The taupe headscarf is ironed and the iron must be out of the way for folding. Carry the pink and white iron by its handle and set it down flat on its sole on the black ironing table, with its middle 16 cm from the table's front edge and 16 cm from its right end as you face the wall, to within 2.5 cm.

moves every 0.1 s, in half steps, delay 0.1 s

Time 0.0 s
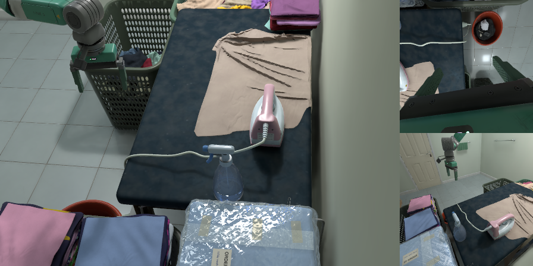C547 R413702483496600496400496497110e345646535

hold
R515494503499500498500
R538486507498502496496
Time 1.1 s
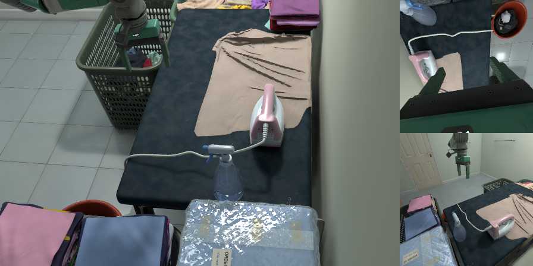C547 R449691490509599491401509505098e363646528

R614480523495506487500e573494488
R614484523497506486495
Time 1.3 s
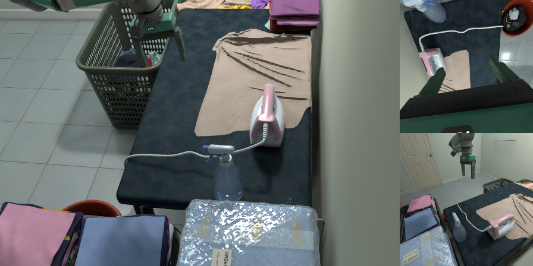C547 R460689492513599490401513506098e370646527

R615484525495506487500
R614488523495508487500
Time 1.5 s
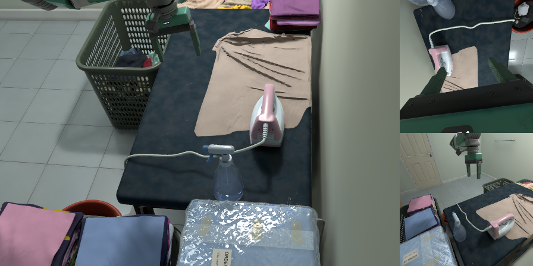C547 R472688495517598488402518508093e378645525

R614490523495508487500e579486499
R614490523497506486496e582486504
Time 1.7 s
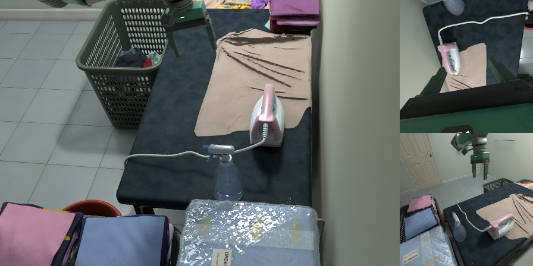C547 R483687497520597486403522511093e386643524

R614492523495506487500e583484508
R615492520495506487497e584480509
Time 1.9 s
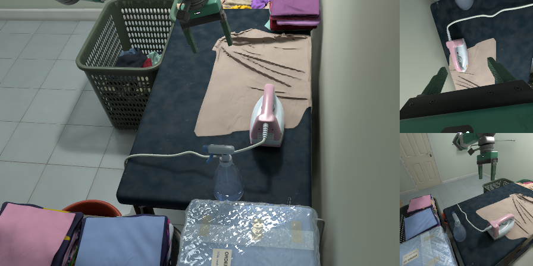C547 R494686499524596485404526512089e394642525

R613494521496506488500e586476513
R609496521496506488500e584472517
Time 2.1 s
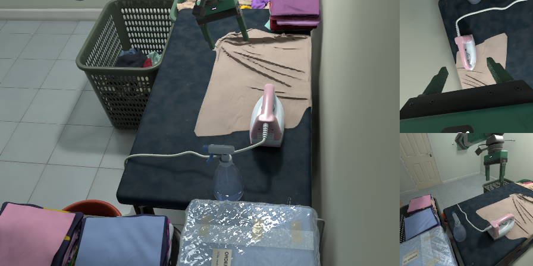C547 R505685501527595483406530514086e402640526

R596496519e576470519
R578498515e567472519
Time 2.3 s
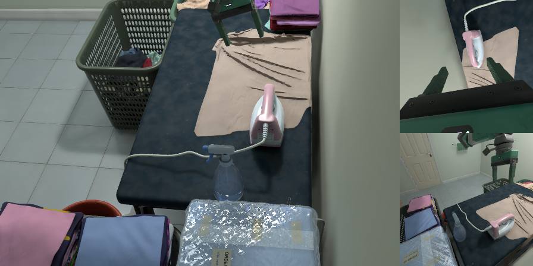C547 R516685504530594482407533516086e411637527

R548498509499500498500
R520500503
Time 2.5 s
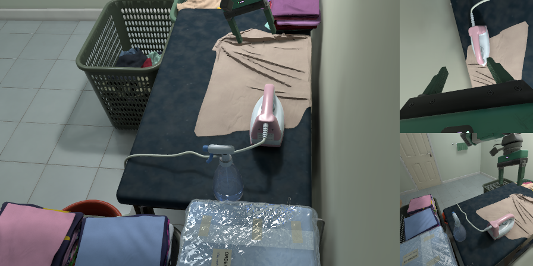C547 R523685505531593481407534516086e418634529

hold
hold
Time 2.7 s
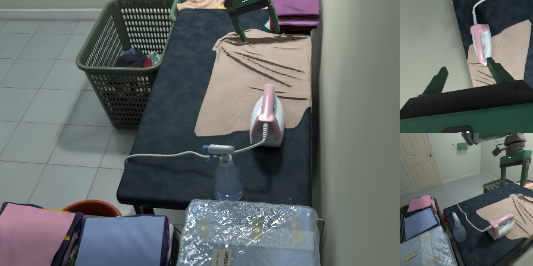C547 R524685506531593481407534516086e421633530

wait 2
R500500500
R500504500
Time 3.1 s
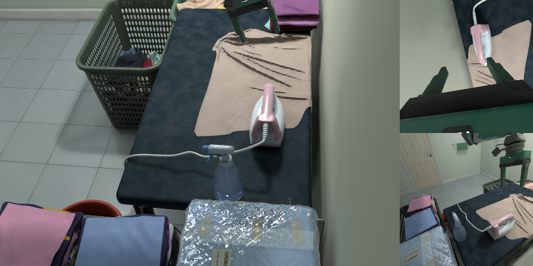C547 R524685505531593481407534516086e420633530

R500512500e500512500
R500524500e500526500
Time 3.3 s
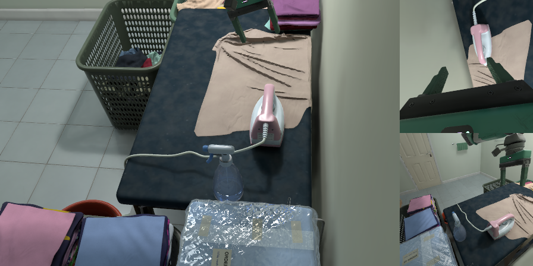C547 R524685505531593481407534516086e420633530

R500538500e500540500
R500548500e500546500
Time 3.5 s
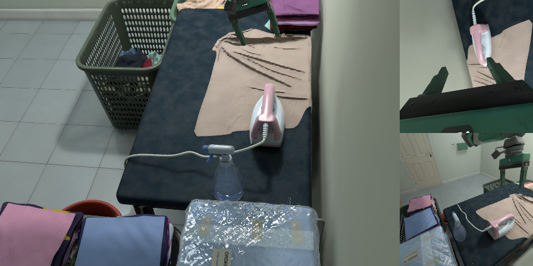C547 R524688505531593481407534516086e420635530

R500558500e499550503
R500556500e499550503
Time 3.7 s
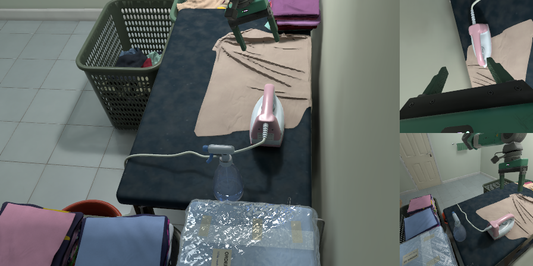C547 R524693505531593481407534516086e420640530

R500550500e500548500
R500550500e499548498
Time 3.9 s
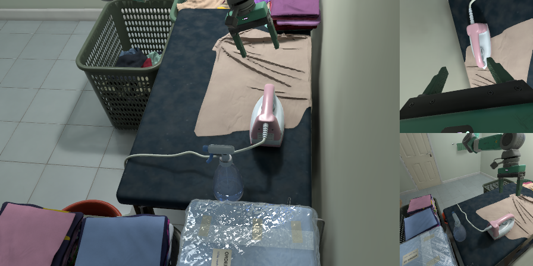C547 R524699505531593481407534516086e420645530

R500548500e499548498
R500548500e500550500
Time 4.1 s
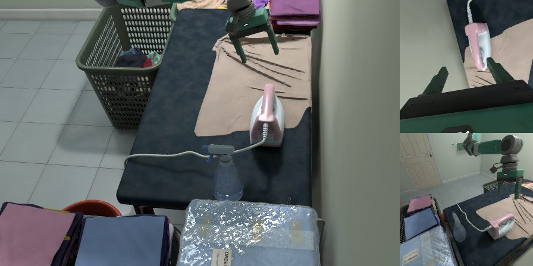C547 R524704505531593481407534516086e420649530

R500546500e500550500
R500550500e498550501
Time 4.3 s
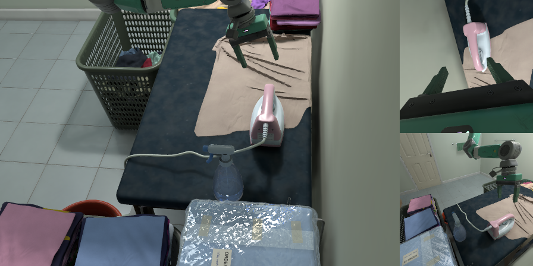C547 R524708505531593481407534516086e420654530

R500548500e500548500
R500546500e500546500
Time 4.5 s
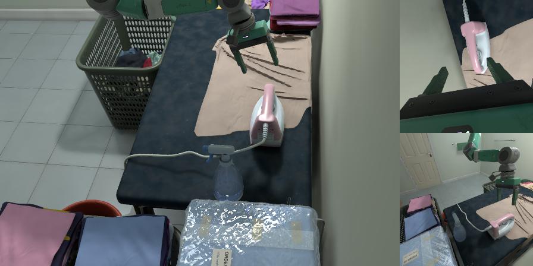C547 R524713505531593481407534516086e420659530

R500546500e500546500
R500544500e500546500
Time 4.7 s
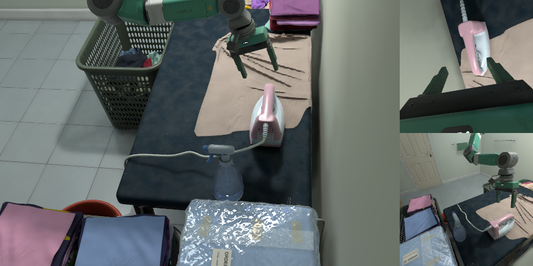C547 R524718505531593481407534516086e420664530

R500546500e500546500
R500546500e500548500
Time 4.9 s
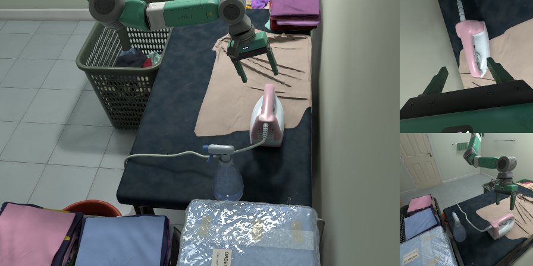C547 R524722505531593481407534516086e420668530

R500542500e499546498
R500530500e499540498
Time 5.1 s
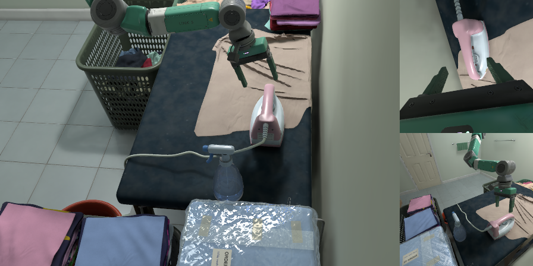C547 R524727505531593481407534516086e420673530

R500516500e499524498
hold
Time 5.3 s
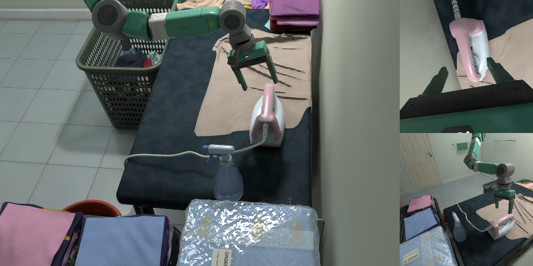C547 R524729505531593481407534516086e420677530

hold
R502504499500500500492
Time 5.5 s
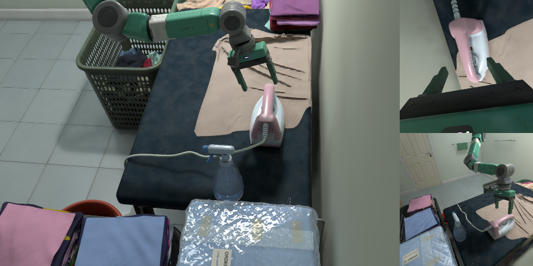C547 R524729505531593481407534516086e420678530

R507520496
R515542490500500500482
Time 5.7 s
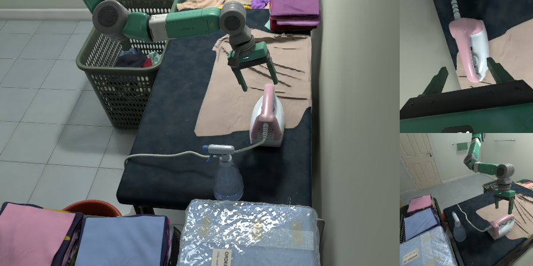C547 R524730505531593481407534516078e420678530

R524562485
R528574485
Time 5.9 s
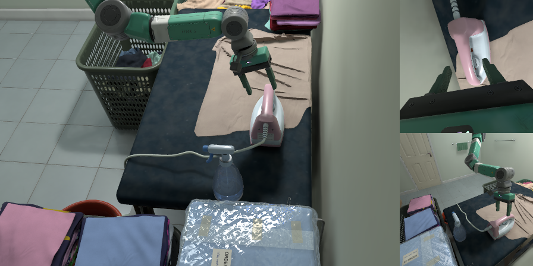C547 R526735504531593481407534516068e422678531

R526570486
R520560487
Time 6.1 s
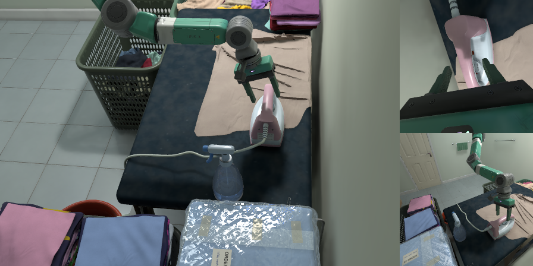C547 R529742503531593481407534516068e426677534

R515542490
R511528494
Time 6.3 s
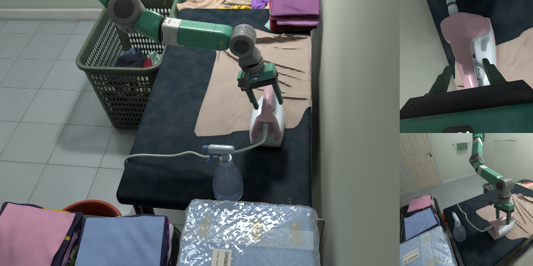C547 R531748501531593481407534516068e430677537

R505516497
hold
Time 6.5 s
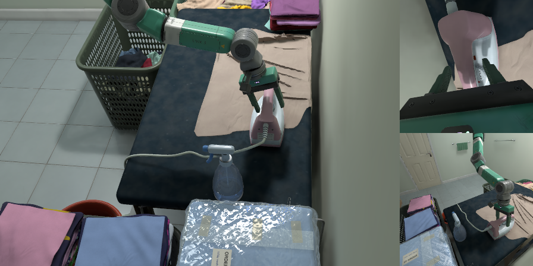C547 R532750501531593481407534516068e433676538

hold
R500500500500498500460
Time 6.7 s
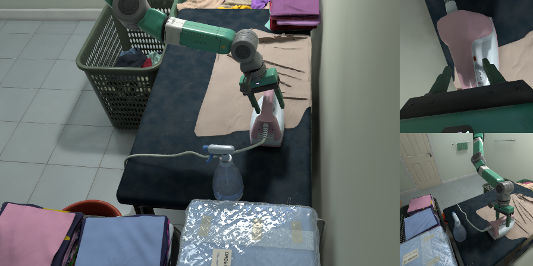C547 R532750501531593481407534516068e434676539

R500500500500498500460
R500500500500500500460
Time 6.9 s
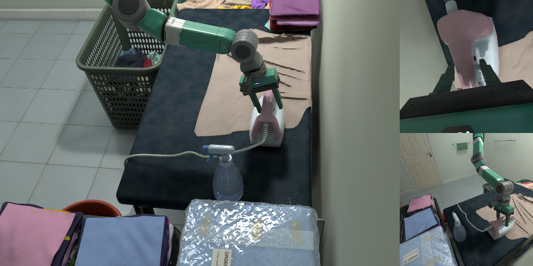C547 R532750501531593481407534515045e434676539

R500500500499500498462
hold
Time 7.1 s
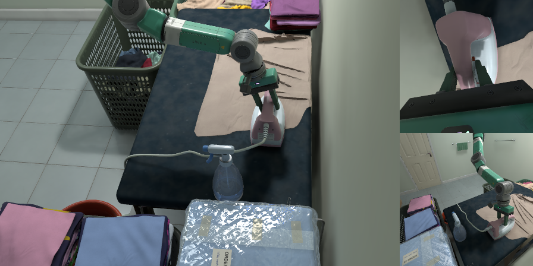C547 R531751501531593481407534515038e433676539

R500498500500500500500
hold
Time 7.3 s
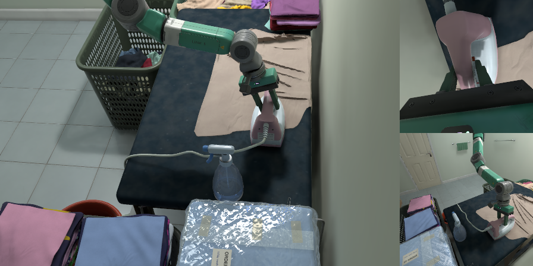C547 R531750501532593481407535515038e433676539

hold
hold
hold
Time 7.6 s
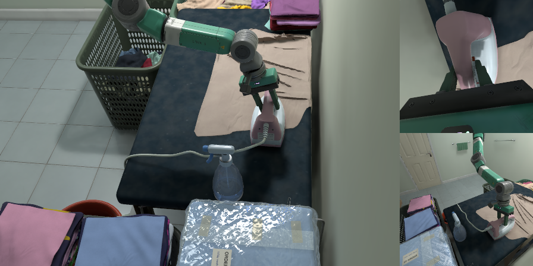C547 R531750501531593481407534515038e433676539

hold
R503498501
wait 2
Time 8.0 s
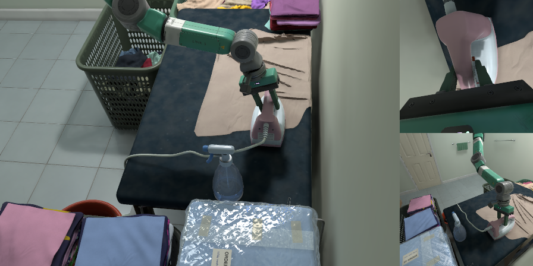C547 R532750501531593481407534515038e433676539

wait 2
R502484499
R502468499
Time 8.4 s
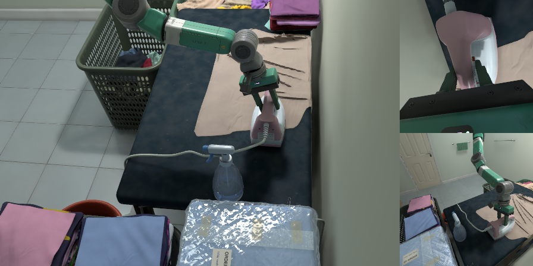C547 R532750501531593481407534515038e434676539

R499444498
R494428497e470498473
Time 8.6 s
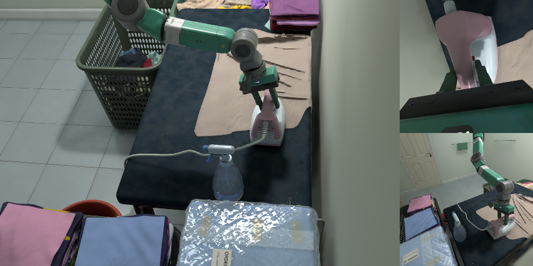C547 R531749501531593481407534516038e433675538

R480426497
R471440497
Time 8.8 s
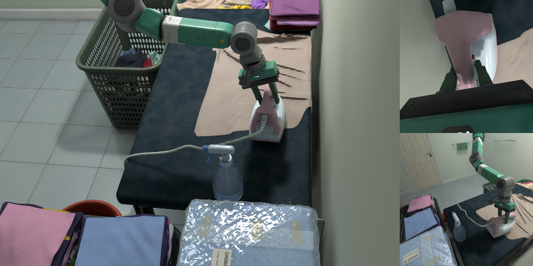C547 R531742501531593481407534516038e430675535

R477464499
hold
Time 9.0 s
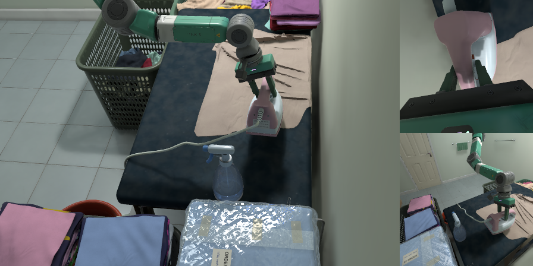C547 R528736501531593481407534516038e426676533

hold
hold
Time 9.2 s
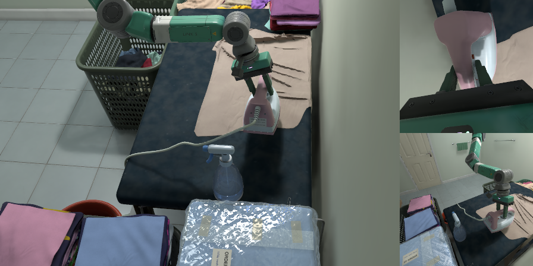C547 R526735501531593481407534516038e424676531

R501494497
hold
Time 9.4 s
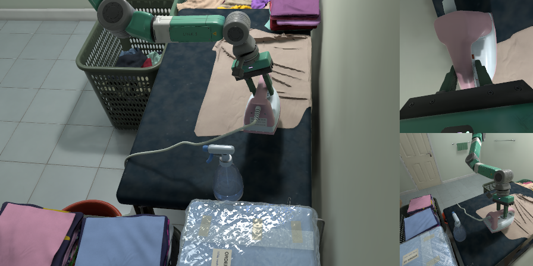C547 R527735501531593481407534516038e424676532

hold
R503494496
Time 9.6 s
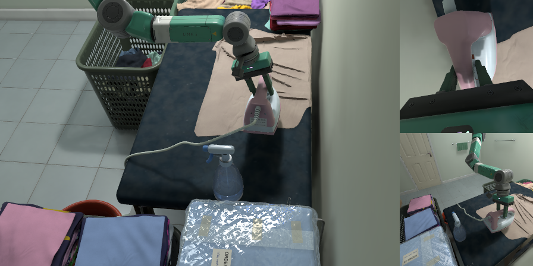C547 R527735501531593481407534516038e424676531

hold
hold
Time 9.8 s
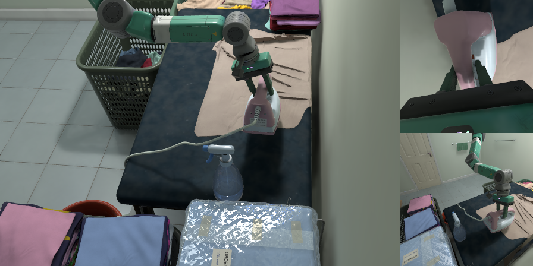C547 R527735501531593481407534516038e424676531

R502496499
hold
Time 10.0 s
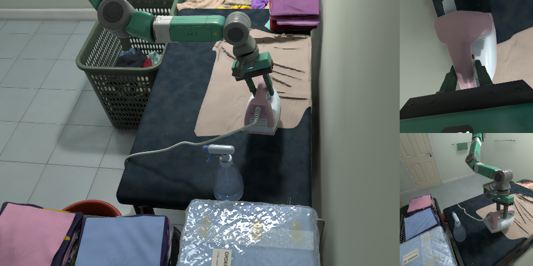C547 R527735501531593481407534516038e424676531

hold
hold
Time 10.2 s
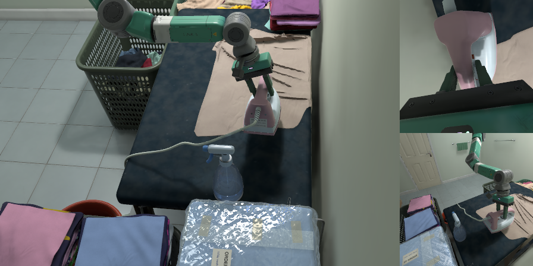C547 R527736500531593481407534516038e424676532

R481494503
R458494506
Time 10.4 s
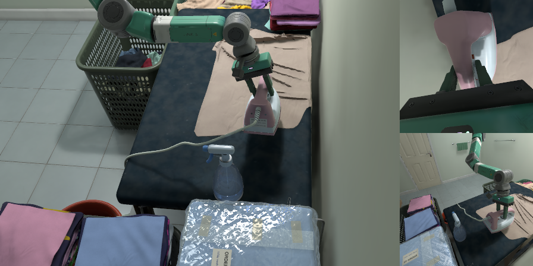C547 R527735501531593481407534516038e424676532

R430496510
R419496509e414548487
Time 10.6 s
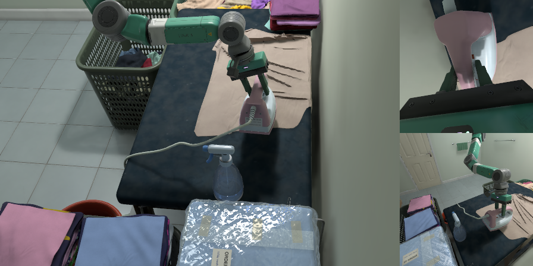C547 R521735501531593481407534515038e420678530

R404496508e403554493
R394496505
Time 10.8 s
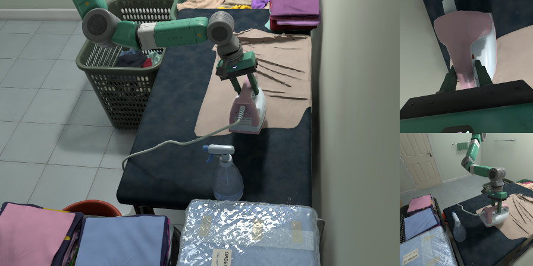C547 R513735502531593481407534515038e412683528

R385496498
R386496490
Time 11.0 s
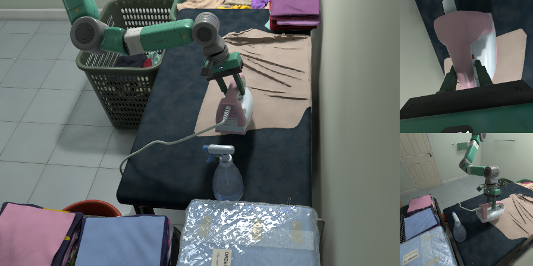C547 R502735503531593481407534515038e402688528

R387496479e399538515
R390496468
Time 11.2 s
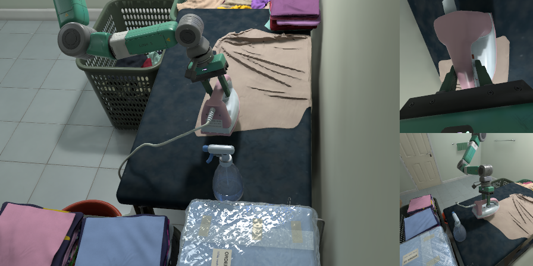C547 R491735502531593481407534515038e391692528

R394498454
R403500441
